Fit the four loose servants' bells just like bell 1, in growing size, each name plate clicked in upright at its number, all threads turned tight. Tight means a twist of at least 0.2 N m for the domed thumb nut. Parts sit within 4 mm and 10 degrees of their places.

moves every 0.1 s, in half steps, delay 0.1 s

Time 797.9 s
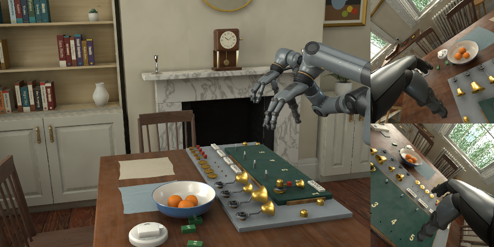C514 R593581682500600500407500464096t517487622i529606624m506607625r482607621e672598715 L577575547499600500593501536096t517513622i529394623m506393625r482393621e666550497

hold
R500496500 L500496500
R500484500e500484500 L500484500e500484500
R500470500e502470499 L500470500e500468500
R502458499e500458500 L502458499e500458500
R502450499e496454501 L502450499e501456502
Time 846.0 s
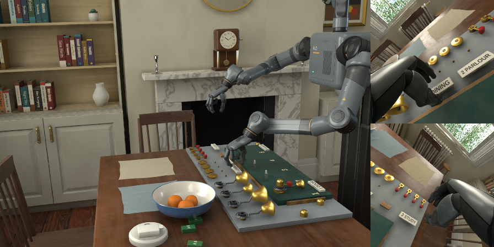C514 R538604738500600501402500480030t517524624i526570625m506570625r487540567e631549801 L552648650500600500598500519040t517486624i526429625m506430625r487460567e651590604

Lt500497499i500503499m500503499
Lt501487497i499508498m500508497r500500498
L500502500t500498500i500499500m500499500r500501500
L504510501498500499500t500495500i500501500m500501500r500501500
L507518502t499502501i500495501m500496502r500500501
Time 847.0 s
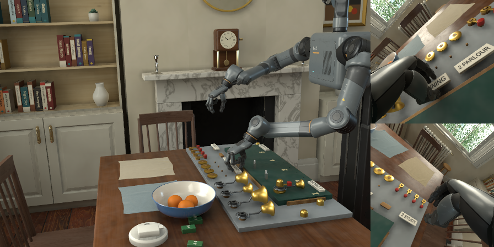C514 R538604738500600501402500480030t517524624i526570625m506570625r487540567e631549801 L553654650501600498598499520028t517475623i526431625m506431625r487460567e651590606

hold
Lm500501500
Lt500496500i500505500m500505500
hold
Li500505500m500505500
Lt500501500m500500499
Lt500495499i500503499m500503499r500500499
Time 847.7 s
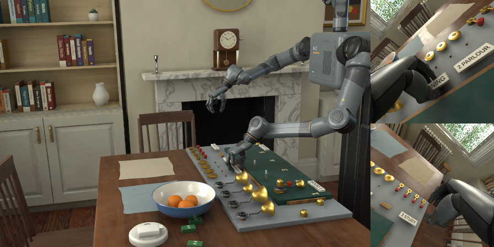C514 R538604738500600501402500480030t517524624i526570625m506570625r487540567e631549801 L553654650501600498598500520022t517473623i525435625m506435625r487460567e651590606

Lt501488497i500505498m500505498r500500497
Lt502484496i500506498m500507498
Lr500500497
L500492500i499507498m500507497r500500497
L500480500t501486496r500500497
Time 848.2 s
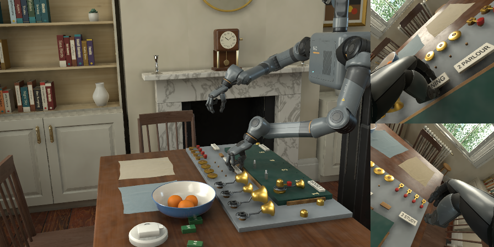C514 R538604738500600501402500480030t517524624i526570625m506570625r487540567e631549801 L553654650501600498598499520019t517471623i525435624m506436624r487460564e651590606

L505464505r500500497
L515452511r500500497
L537452523
L563460543r500499498e528510495
L581474557
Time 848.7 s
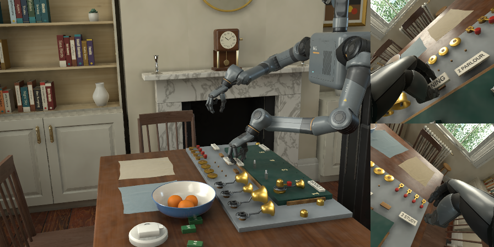C514 R538604738500600501402500480030t517524624i526570625m506570625r487540567e631549801 L557645653501600498598500520019t517471623i525436624m506436624r487460559e654591605

L587486562
L587496564r500499499
L587502562e538514519
L588506562e536512519
L588508562e537512523
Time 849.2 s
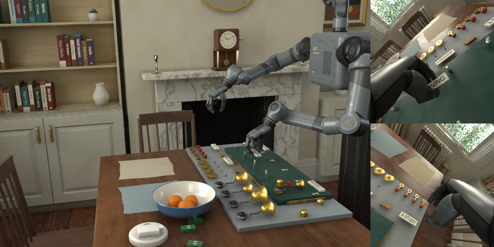C514 R538604738500600501402500480030t517524624i526570625m506570625r487540567e631549801 L580641670500600498598500520019t517471623i525436624m506436624r487458557e665595608

L587510562e536510528
L584514559499500498500e534510528
L568518548e527508524
L546524533
L525520516
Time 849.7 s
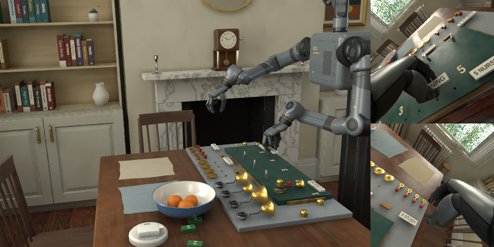C514 R538604738500600501402500480030t517524624i526570625m506570625r487540567e631549801 L603644686500600498598500520019t517471623i525436624m506436624r487458557e674598615

hold
L501502502
L500500500
hold
L500502500500502500500
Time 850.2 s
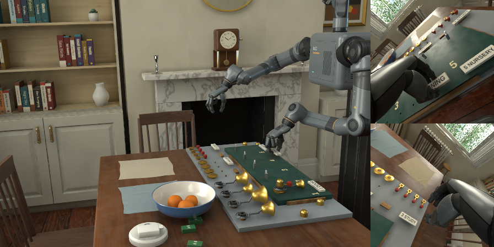C514 R538604738500600501402500480030t517524624i526570625m506570625r487540567e631549801 L606647688501600498598500520019t517471623i525436624m506436624r487458557e675598616

L498508501
L498514501500504500500
L500514500
L501512498
L500510500
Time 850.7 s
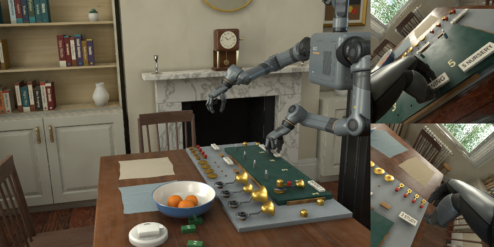C514 R538604738500600501402500480030t517524624i526570625m506570625r487540567e631549801 L606649688501600498598500518019t517471623i525436624m506436624r487458557e675598615

L500506500
L500502500
hold
hold
Lt501490498i500505499m500505499r500499499
Lt500497500i500502500m500501500r500499500
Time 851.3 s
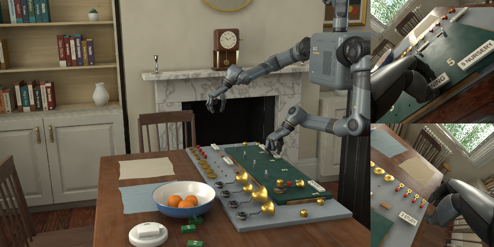C514 R538604738500600501402500480030t517524624i526570625m506570625r487540567e631549801 L606651688501600498598500518019t517471623i525436624m506436624r487458557e675598615

Lt500501500i500499500m500499500r500501500
Lt500501500i500498500r500501501
Lt500502500i500498500m500498500
Lt500502500i500497500m500498500
Lt500503500i500497500m500497500
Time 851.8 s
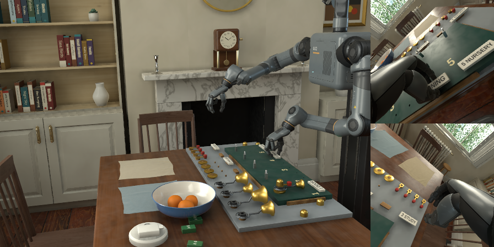C514 R538604738500600501402500480030t517524624i526570625m506570625r487540567e631549801 L606651688501600498598500518024t517474624i525434624m506434625r487458557e675598615

Lt500501500i500497500
Li500497500
hold
L500498500
L500490500
L502482499r500501502
L509480502t500501500m500499500r500501505
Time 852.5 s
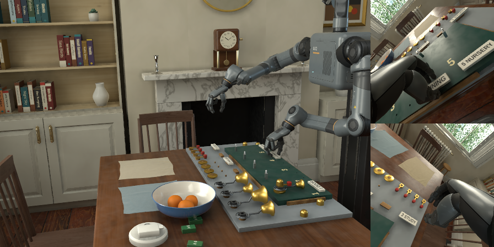C514 R538604738500600501402500480030t517524624i526570625m506570625r487540567e631549801 L606650688501600498598500518028t517475624i526430624m506431625r487458558e675598615

L518484504r500502506
L526492504500498500500r500501506
L528502505r500500504
L519512503r500500503
L509518502
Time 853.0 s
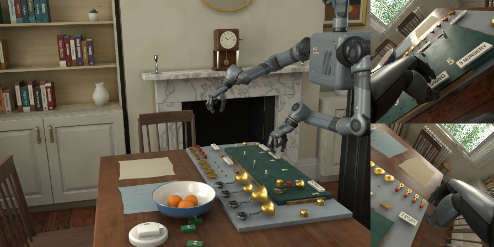C514 R538604738500600501402500480030t517524624i526570625m506570625r487540567e631549801 L611647689501600498598500519030t517476624i526430624m506430625r487460565e679598615

L502518499r500500501e495498497
L502520499
L502526499i500499501
L502530501m500498501
L504530501
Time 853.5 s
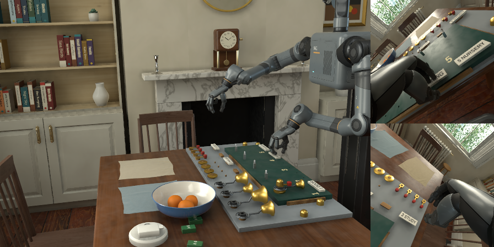C514 R538603738499600501402500480030t517524624i526570625m506570625r487540567e631549801 L611649689498600498598502519028t517476624i525432623m506432624r487460567e678598615

L506526500500500494500i500496502m500496502
L504514501
L502502501i500496502m500495502
L491494498i500496502
L481492497
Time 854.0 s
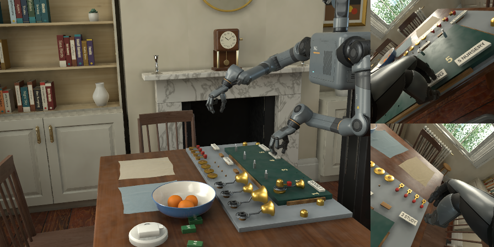C514 R538604738500600501402500480030t517524624i526570625m506570625r487540567e631549801 L611649689499600499598501519029t516476624i526431625m506430625r487460567e679598615

L472494495i500498500m500501500
L474500494i500502499m500502499
L484506496
L494510500
L500514500
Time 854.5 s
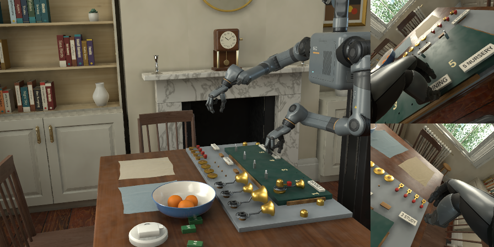C514 R538604738500600501402500480030t517524624i526570625m506570625r487540567e631549801 L606648688501600498598500519031t516476624i526429625m506429625r487460567e676598616

L502512499
L502508499
hold
hold
L500500500t500497500i500505500m500503500
Lt500495500i499507500m500505500
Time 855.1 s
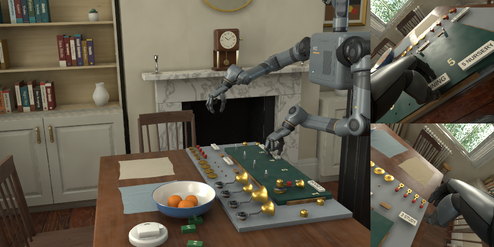C514 R538604738500600501402500480030t517524624i526570625m506570625r487540567e631549801 L606651688501600499598500519030t516476624i526430625m506430624r487460567e676598616

hold
Lt500496500i500505499m500505500
Lt500501500i500501499m500505500
Lt501498499i500504499m500501499
Lt501494499i500506499m500502499r500500498
Lt501489497i499508498m500503498r500500497
Lm500504498
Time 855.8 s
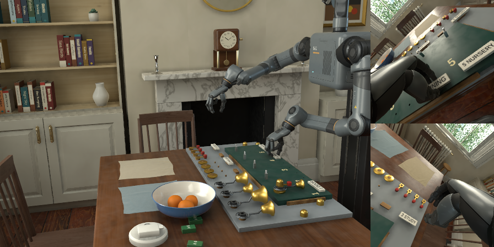C514 R538604738500600501402500480030t517524624i526570625m506570625r487540567e631549801 L606651688501600498598500519021t517472623i525435625m506435624r487460566e676598616

Lm500505498r500500497
Li499508498r500500497
hold
L500498500r500500497
L502496499
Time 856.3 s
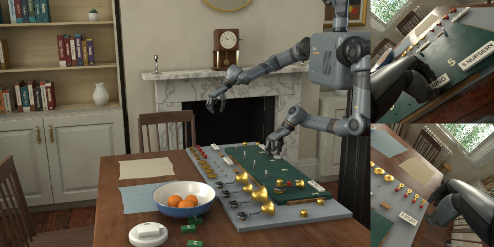C514 R538604738500600501402500480030t517524624i526570625m506570625r487540567e631549801 L606651688501600499598500519019t517471623i525436625m506435624r487460561e676598616

hold
L500496500r500499498
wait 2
Rt500501500i500499500m500499500 Lt501491498r500499499
Lt500496499i500504499m500502499
Lt500501500i500499500m500499500r500500501
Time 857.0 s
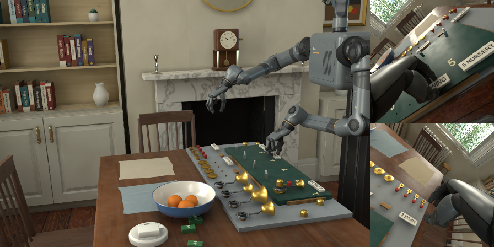C514 R538604738500600501402500480029t517524624i526570625m506570625r487540567e631549801 L606650688501600498598500519019t517471623i525436625m506435624r487458558e676598616

Lr500501501
Lt500502500i500498500m500498500
L502500499t500502500i500498500m500497500
Lt500504500i500497500m500496500
Lt500502500i500495500r500500502
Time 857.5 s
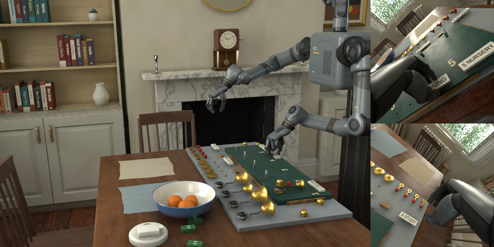C514 R538604738500600501402500480028t517525624i526569625m506569625r487540567e631549801 L606650688501600499598500519024t516473623i525433625m506432624r487459559e676598616

Lt500502500i500497499r500501505
Lr500501506
Lr500500505
R500516500 L500492500r500500503e493500496
R498540499 L500480500r500500502
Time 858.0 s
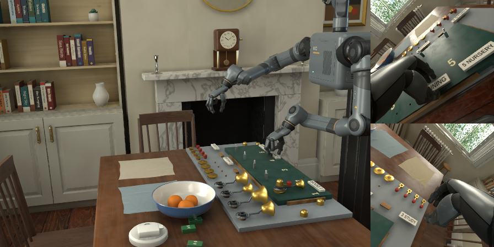C514 R538604738499600501402500480028t517525624i526569625m506569625r487540567e631549801 L606650688501600498598500519029t516476623i526430624m506430624r487460565e676598616

R496568499 L498472486
R494588500 L495468464
R494600500 L492466438
R493602498 L489468412
R495600497 L488474398e519472421
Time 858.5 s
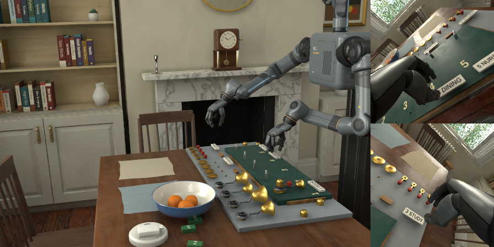C514 R536626738500600501402500480028t517525624i526569625m506569625r487540567e631560796 L605642678501600499598499519029t516476623i526430624m506430624r487460566e678597609

R495596497498500501500 L487478394498500501500e518464419
R496582499 L487480394e523460422
R498560501 L487482396e526454425
R500534500 L487482396e524450427
R500514500 L487480394e525444431
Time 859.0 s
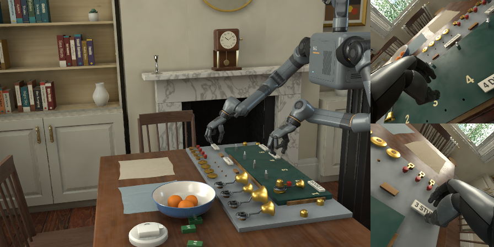C514 R535648737500600500402500480028t517525624i526569625m506569625r487540567e631571788 L601636649501600498598499519029t516476623i526430624m506430624r487460566e684587588

L487480394e524438434
L487482394e523430438
L487482394e522426443
L487482394e522424449
L487482396e517422456
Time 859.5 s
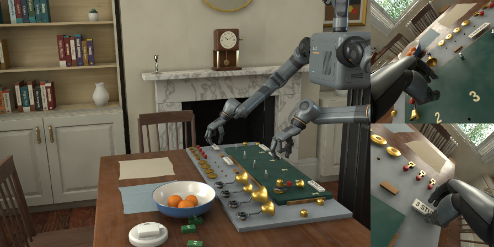C514 R535648737500600500402500480028t517525624i526569625m506569625r487540567e632572787 L598631619501600498598499519029t516476623i526430624m506430624r487460566e691568570

L487480396e515420461
L487482394e510418466
L487482394e505418472
L485482394499500502500e503422479
L485482396
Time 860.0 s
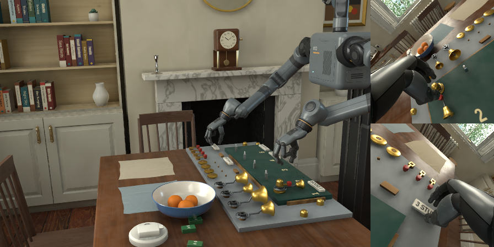C514 R535648737500600500402500480028t517525624i526569625m506569625r487540567e632572787 L594626590501600498598499519029t516476623i526430624m506430624r487460566e694546560

L487482396500500500500
L487482394
L487482394
L486482398
L488484414
